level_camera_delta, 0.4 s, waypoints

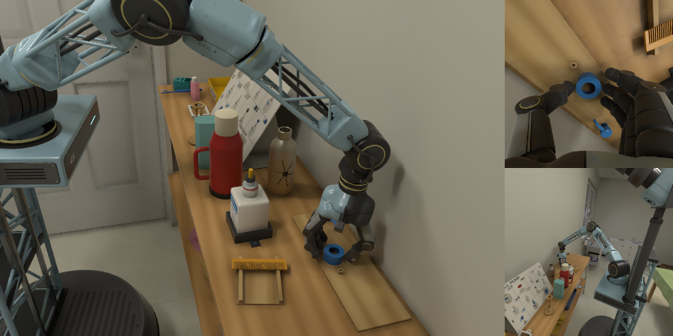R 221 673 729, -6 100 2, -91 -6 42, 52, tips 0 -39 176, 30 36 178, 0 36 178, -30 35 178. Base. Camera 714, 2 53 85, 100 -4 0

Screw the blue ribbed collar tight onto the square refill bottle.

R500506500500500500491t500506500i500495500m500495500r500495500 B500500500
